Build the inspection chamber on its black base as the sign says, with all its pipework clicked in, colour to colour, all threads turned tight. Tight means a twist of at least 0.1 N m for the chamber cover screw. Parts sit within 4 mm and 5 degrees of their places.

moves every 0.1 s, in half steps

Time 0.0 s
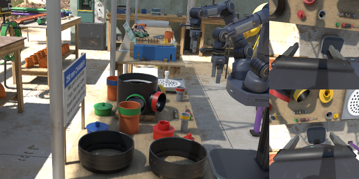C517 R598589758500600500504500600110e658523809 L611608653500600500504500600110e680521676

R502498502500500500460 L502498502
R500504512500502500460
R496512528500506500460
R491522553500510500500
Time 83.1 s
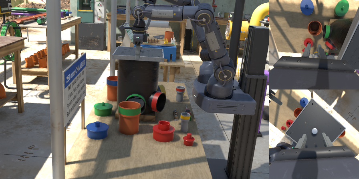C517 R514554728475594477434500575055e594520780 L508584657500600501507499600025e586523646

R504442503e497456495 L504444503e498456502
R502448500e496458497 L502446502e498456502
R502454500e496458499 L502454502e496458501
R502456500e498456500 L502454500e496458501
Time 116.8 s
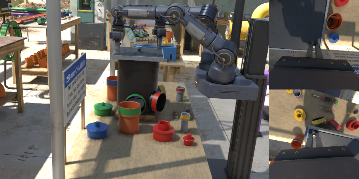C517 R543588753500600500525500403010e603528704 L480589698500600500493500400009e556527678

R502500498500498500508 L502502500500500500508
hold
R502500500
hold
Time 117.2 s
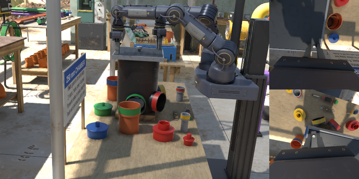C517 R543588753500600500526500403018e604528704 L480589698500600500493500400017e556527678

hold
R502498500500494500500 L502502500500492500500
R502498500500462500500e503488508 L502500500500456500500
R502496500500424500500 L504498501500416500500
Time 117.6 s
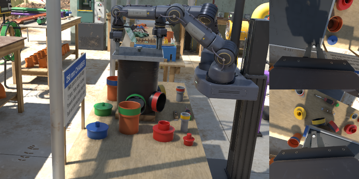C517 R543588753500600500536500407018e604527704 L480589698500600500504500400017e556527678

R502496500500404500500 L504498501500392500500
R502496500500398502500e516456530 L504496501500386500500
R502496502500398502500 L502496500500386500500
R502498502500400500500 L502496502500388500500
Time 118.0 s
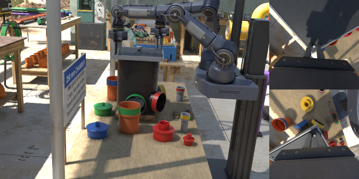C517 R543588753500600500591500459018e608518710 L480588698500600500579500438017e557527680

R502498500500398500500 L502498502500386500500
R502498500500400500500e513462540 L504498503500390500500
R504498501500400500500 L504498501500390500500
R504500501500400500500 L504498501500390500500e497506520
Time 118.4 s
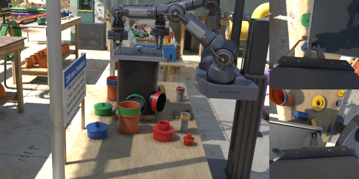C517 R543588753500600500596500529018e611509719 L480588698500600501599500512017e557527683

R502498500500398500500 L502498500500388500500
R502498502500398500500e505466551 L502498500500388500500
R502498502500402502500 L502498500500390500500
R502500500500400500500 L504498501500388498500
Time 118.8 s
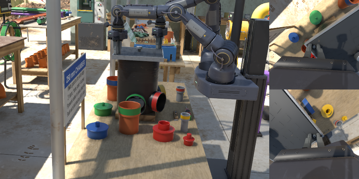C517 R543588753500600500554500584018e613502730 L480588698500600500562500579017e558527686

R502500500500398500500e500474557 L504498501500386500500
R502498500500398500500 L502498500500388500500
R504498501500400500500 L502500500500390500500
R502498500500400500500e497482554 L502500500500388500500
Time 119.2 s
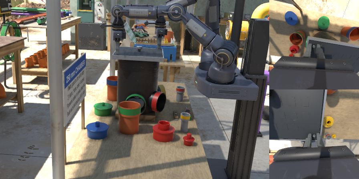C517 R543588753500600500485500599018e613496742 L480588698500600501488499599017e558528688

R502500500500400500500 L502498500498388500500
R502498500500398500500 L502498500500388500500
R502498498500402500500e495490548 L504498501500390500500
R502498500500398502500 L504498501500388500500
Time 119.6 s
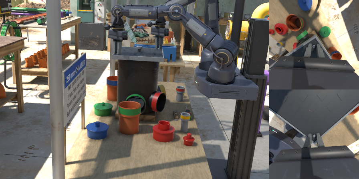C517 R542588753500600500424500565018e613494753 L480588698500600500421500561017e558528691

R502500500500398500500 L504498501500388500500e498512518
R502500500500400500500e492498539 L502498500500388500500
R502498498500398500500 L502498500500386500500
R504498499500398500500 L502498498500388500500
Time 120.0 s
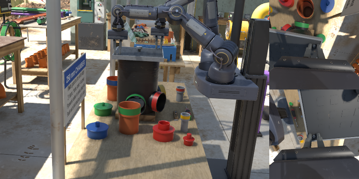C517 R542588753500600500400500499018e612493762 L480588698500600500401500487017e558530694

R504500501500400500500e492500531 L502500498500390500500
R502502500500400500500 L502502500500388500500
R502502500500398500500 L502502500500388500500
R502500500500408500500 L504500499498398500500
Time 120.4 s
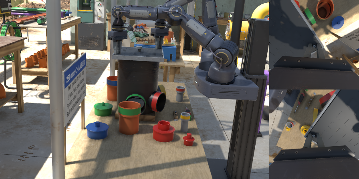C517 R543588753500600500425500433018e610493769 L480589698500600501439501420017e558531696

R502500498500440500500e495500509 L504500499500434500500
R502500498 L502500498500472500500
L502498498
hold
